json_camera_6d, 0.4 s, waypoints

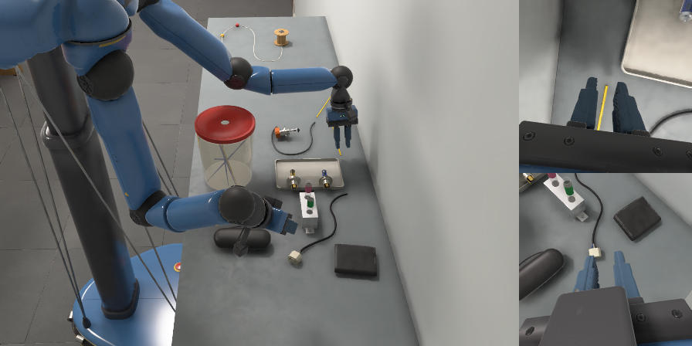R 65 126 1232, 50 27 82, 80 23 -56, 23. L 273 -97 1692, 10 88 47, -99 11 1, 23. Base. Camera 1096, 0 -75 -66
{"right": {"position": [0.065, 0.126, 1.232], "rotation": [0.339, -0.935, 0.106, 0.798, 0.226, -0.559], "gripper": 0.023}, "left": {"position": [0.273, -0.097, 1.692], "rotation": [0.039, 0.466, -0.884, -0.994, 0.109, 0.013], "gripper": 0.023}, "base": [0.000, 0.000, 0.000]}

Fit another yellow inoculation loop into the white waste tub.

{"right": {"position": [0.065, 0.126, 1.232], "rotation": [0.337, -0.936, 0.104, 0.800, 0.226, -0.556], "gripper": 0.023}, "left": {"position": [0.271, -0.077, 1.710], "rotation": [0.039, 0.466, -0.884, -0.994, 0.109, 0.013], "gripper": 0.023}, "base": [0.000, 0.000, 0.000]}
